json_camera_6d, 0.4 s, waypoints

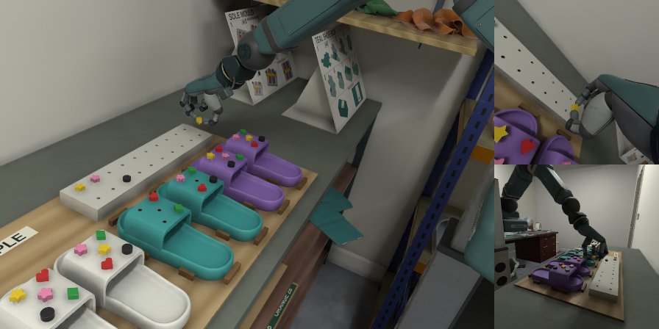R -108 -97 959, -11 78 62, -84 -40 36, 5, tips 17 32 106, 18 61 107, 6 44 67. Base. Camera 518, 16 -85 -50
{"arm": {"position": [-0.108, -0.097, 0.959], "rotation": [-0.526, 0.485, -0.698, -0.843, -0.402, 0.356], "gripper": 0.005, "thumb": [0.017, 0.032, 0.106], "index": [0.018, 0.061, 0.107], "middle": [0.006, 0.044, 0.067]}, "base": [0.000, 0.000, 0.000]}

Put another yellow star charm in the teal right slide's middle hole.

{"arm": {"position": [-0.047, -0.057, 0.906], "rotation": [-0.526, 0.480, -0.702, -0.845, -0.394, 0.363], "gripper": 0.000, "thumb": [0.018, 0.035, 0.105], "index": [0.019, 0.057, 0.106], "middle": [0.006, 0.044, 0.065]}, "base": [0.000, 0.000, 0.000]}
